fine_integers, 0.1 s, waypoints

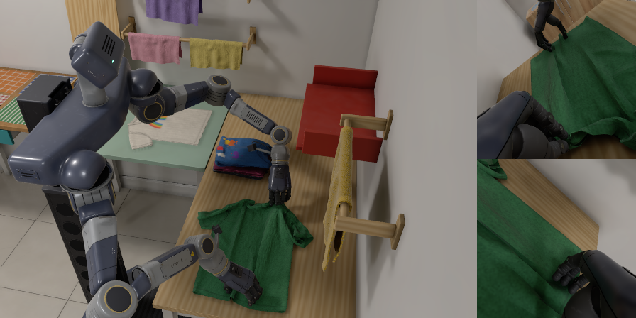R 467 -190 815, 0 0 -100, 100 1 0, 58, tips 15 10 124, 21 82 125, 4 83 125, -13 77 122, -28 79 110. L 524 167 854, 0 -6 -100, -9 99 -6, 0, tips 15 -38 125, 22 -50 126, 3 -46 125, -12 -47 122, -27 -49 109. Base. Camera 591 -945 1982, -13 75 -64, 99 17 0
46717,-18988,81546,22126,22250,-27,5834,1508,957,12391,2091,8248,12517,410,8334,12489,-1297,7699,12196,-2781,7898,10950,52354,16674,85390,-1377,31360,-936,0,1532,-3787,12482,2183,-5048,12572,255,-4576,12509,-1234,-4720,12181,-2746,-4884,10928,0,0,0

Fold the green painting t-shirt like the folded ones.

46639,-19111,81382,22079,22283,40,5728,1459,983,12393,2093,8212,12524,405,8354,12565,-1300,7679,12193,-2776,7881,10951,52904,17606,84527,-1384,31359,-994,0,1975,-7325,10642,1843,-2910,11588,548,-3684,11998,-1235,-4728,12187,-2746,-4878,10928,39,8,2
